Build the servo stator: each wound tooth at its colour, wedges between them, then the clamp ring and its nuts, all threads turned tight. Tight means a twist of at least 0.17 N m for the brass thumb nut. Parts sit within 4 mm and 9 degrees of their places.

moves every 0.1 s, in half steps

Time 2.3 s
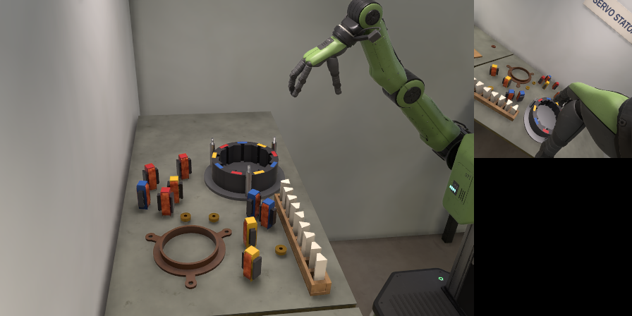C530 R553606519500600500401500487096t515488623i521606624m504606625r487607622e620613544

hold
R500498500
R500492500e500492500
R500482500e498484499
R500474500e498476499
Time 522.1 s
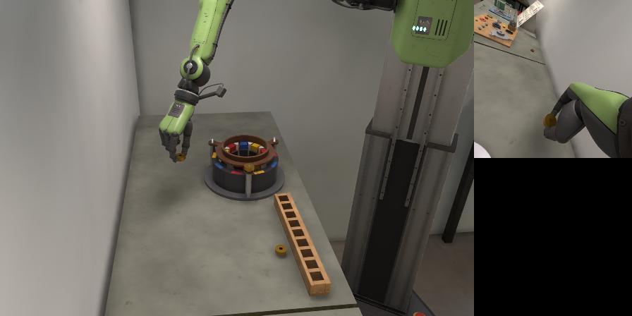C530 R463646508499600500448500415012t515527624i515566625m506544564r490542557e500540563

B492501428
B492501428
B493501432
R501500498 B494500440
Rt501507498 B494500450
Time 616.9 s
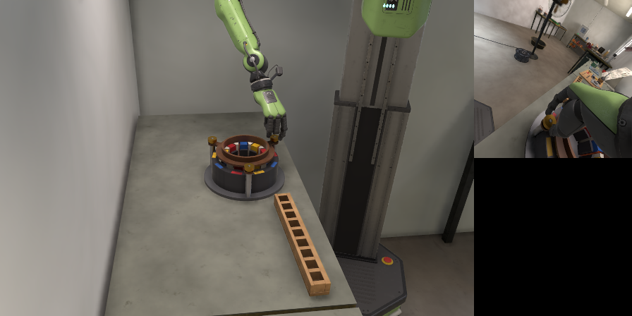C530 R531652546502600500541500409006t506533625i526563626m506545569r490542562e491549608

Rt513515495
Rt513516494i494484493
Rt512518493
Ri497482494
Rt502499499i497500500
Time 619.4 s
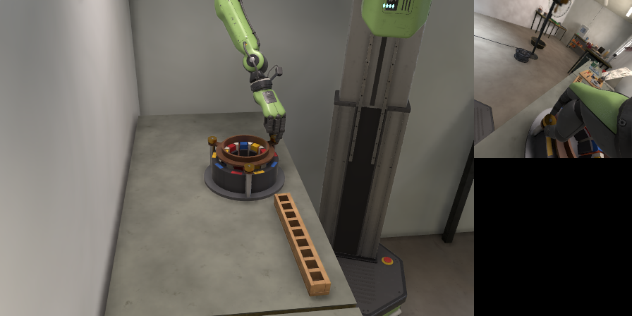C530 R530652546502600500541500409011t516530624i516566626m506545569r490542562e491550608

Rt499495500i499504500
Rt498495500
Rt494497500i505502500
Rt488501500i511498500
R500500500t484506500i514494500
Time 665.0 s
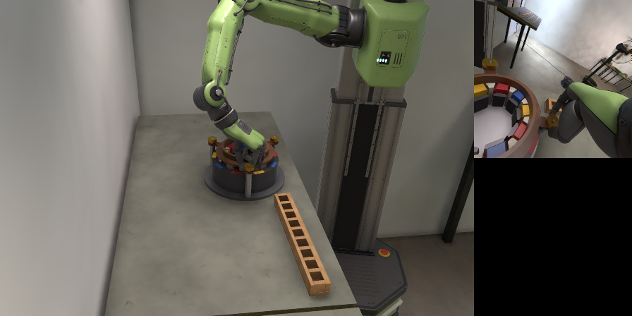C530 R510654504500600501596500473009t507530623i518564625m507545563r490543555e502556555

R498500493505524498500
R499500497505520498500t518540480i506464481
R498500499503516499500
R499500497503512499500
R499500497503510499500t519540479i506464482
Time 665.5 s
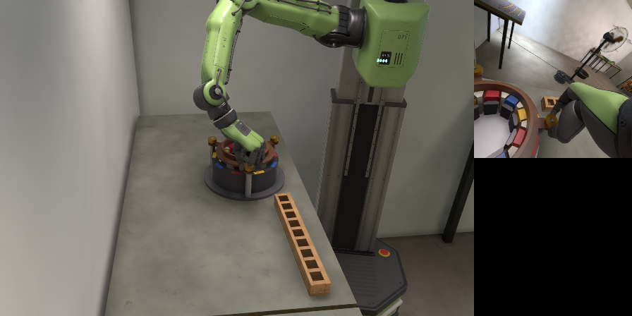C530 R510654503502600504591500459009t508530623i516564625m507545563r490543555e501556557

hold
hold
Rt520540479
R500500500
hold
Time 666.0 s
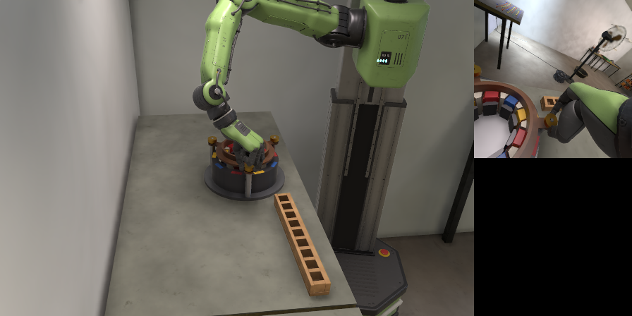C530 R510654503503600505590500457009t509531623i517564625m507545563r490543555e501556557

Rt521540479
Rt521538480i506466483
Rt521531486i504473488
Rt515526490i502478492
Rt510522492i503482494
Rt506519494i502484495
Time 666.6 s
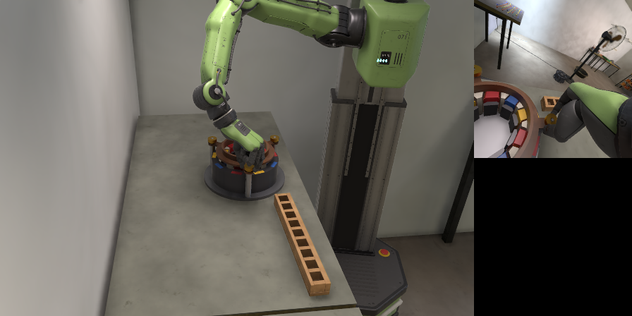C530 R510654503503600505590500457011t518529624i515565625m507545563r490543555e501556557

Rt506517495i502486496
Rt505516495i502487496
Rt504512497i501490498
Rt501505499i500496499
Rt500499500i499500500
Rt501498500i500502500
Rt501497500i500503500
Rt501496500i500504500
Rt499494500i500506500m500499505r500498504
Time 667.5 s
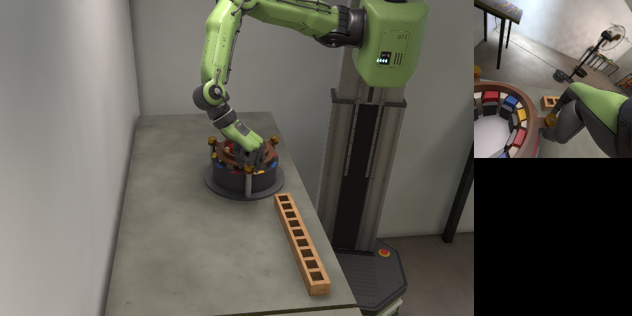C530 R510654503503600505590500456018t517524625i515570625m507545563r490543555e501556557

Ri500503500m500498507r500497506
Rt498498500m500499508r500498508
Rm500500506
Rm500500505r500500504
Rm500500502r500500503
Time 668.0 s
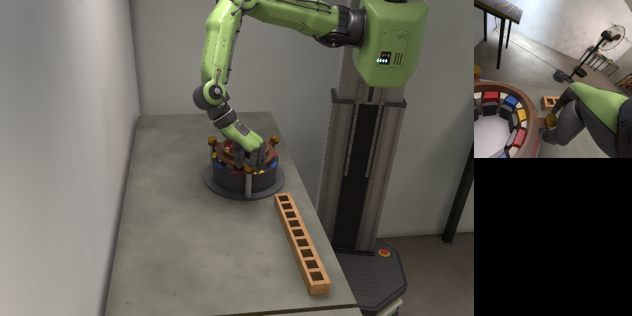C530 R510654503503600505590500456021t515521625i515573625m507543573r490540564e501556557

Rm499500502
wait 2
R500496500
R500484500e501484498
R500468500e501466498
R502452501e500456500
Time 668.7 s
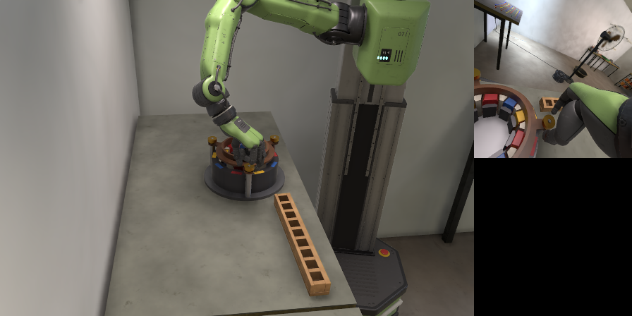C530 R510651503503600505590500456021t515521625i515573625m506543574r490540566e501553557

R502446501e500452500
R501444503e500452500
R501450503e500454500
R501462503e500458500
R501480503e501472498
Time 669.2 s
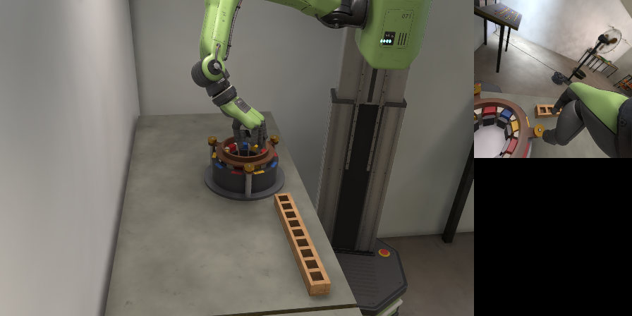C530 R510637503503600505590499456021t515521625i515573625m506543574r490540566e501540557

hold
hold
hold
hold
hold
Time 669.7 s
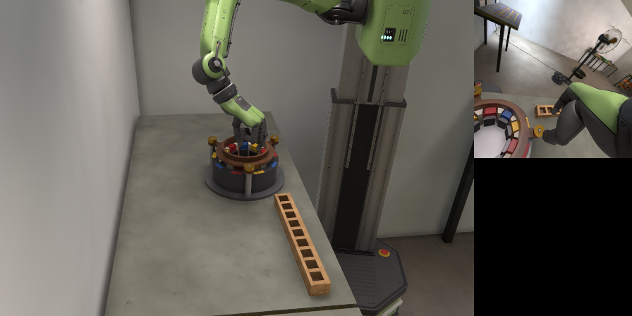C530 R510637503503600505590500456021t515521625i515573625m506543574r490540566e501539557

hold
hold
hold
hold
R500498500
